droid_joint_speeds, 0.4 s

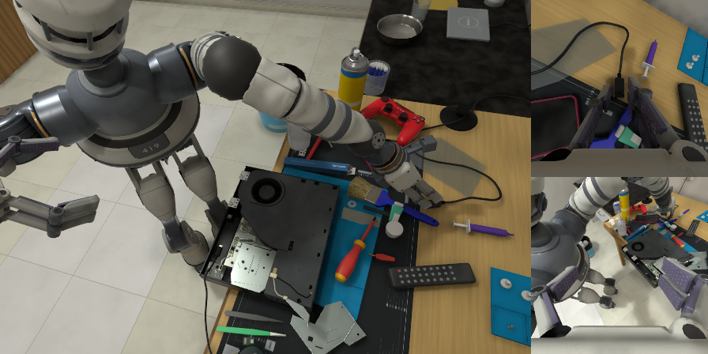R joints 126 50 120 102 146 84 -25, 312 -80 1086, -25 77 -58, 97 19 -16, 120. L joints 148 -10 -43 104 102 -12 146, 490 500 807, 38 54 -75, 91 -35 21, 26. Torso joints 371. Camera 687 77 1440, -54 18 -82, 45 89 -10

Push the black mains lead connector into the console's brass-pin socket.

[0.00, 0.00, 0.00, 0.00, 0.00, 0.00, 0.00, 0.00, -0.06, 0.06, 0.01, -0.07, 0.03, 0.01, 0.01, 0.78, 0.000]
